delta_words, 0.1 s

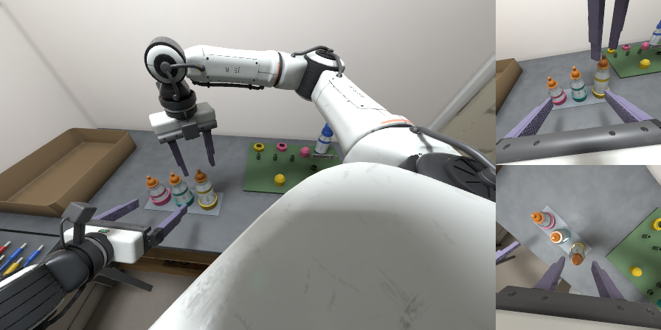R -139 335 327, 0 100 0, 86 0 50, 66. L -240 395 230, 10 57 81, 99 0 -12, 128. Base. Head -47 45. Camera 528, 0 71 70, 100 0 0

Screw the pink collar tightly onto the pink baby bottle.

R right 19 up 21 away 19 cw 1 L right 0 B500500500 E501500
